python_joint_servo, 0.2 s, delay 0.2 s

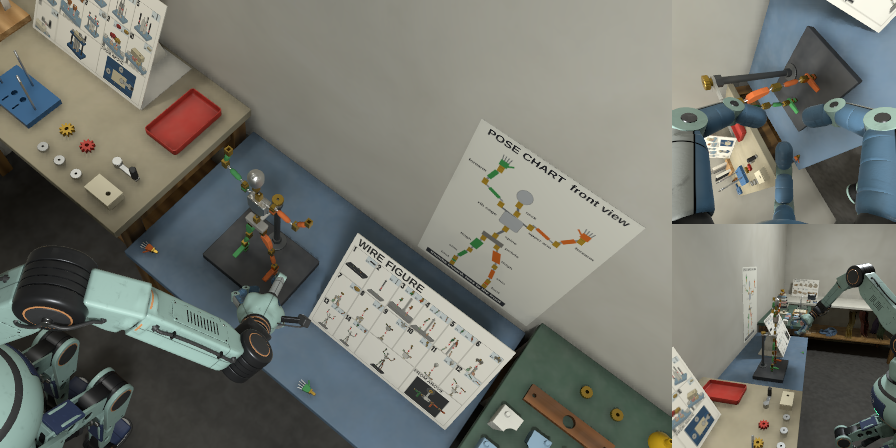R joints 58 39 90 71 63 77, 446 -394 894, 69 31 -65, -71 12 -70, 37, tips 0 -26 132, 23 14 133, -23 14 133. Torso joints 186. Base. Camera 63 -682 2192, 41 18 -89, 56 -82 9
arm.servo_j([1.005, 0.677, 1.564, 1.234, 1.107, 1.353])
arm.gripper.move(0.037)
arm.move_thumb(0.000, -0.026, 0.132)
arm.move_index(0.023, 0.014, 0.133)
arm.move_middle(-0.023, 0.014, 0.133)
torso.move(0.186)
base.move(0.000, 0.000, 0.000)

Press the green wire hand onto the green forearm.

arm.servo_j([1.001, 0.869, 1.221, 0.761, 1.089, 1.059])
